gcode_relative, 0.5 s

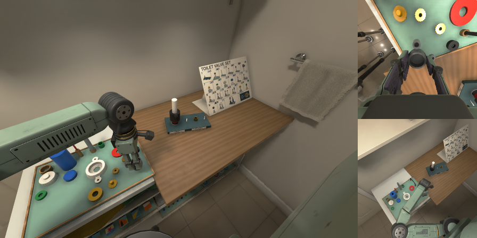R 569 -58 886, 0 0 -100, 92 -39 0, 39. Base. Camera 228 -44 1342, 65 -40 -64, -52 -85 0

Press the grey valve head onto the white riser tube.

G91 G1 X38.6 Y-61.2 Z46.3 A-0.2 B-0.1 C36.1 S30.5
